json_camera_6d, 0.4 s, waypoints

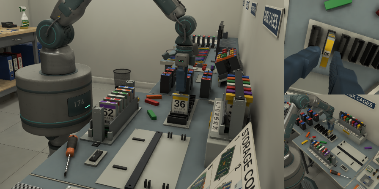R 161 -28 1125, -2 94 34, 30 -32 90, 21. Base. Camera 1343, 2 -94 -34
{"arm": {"position": [0.161, -0.028, 1.125], "rotation": [-0.954, -0.119, 0.274, 0.298, -0.317, 0.900], "gripper": 0.021}, "base": [0.000, 0.000, 0.000]}

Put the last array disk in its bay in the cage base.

{"arm": {"position": [0.160, 0.011, 1.136], "rotation": [-0.954, -0.121, 0.273, 0.298, -0.317, 0.901], "gripper": 0.021}, "base": [0.000, 0.000, 0.000]}
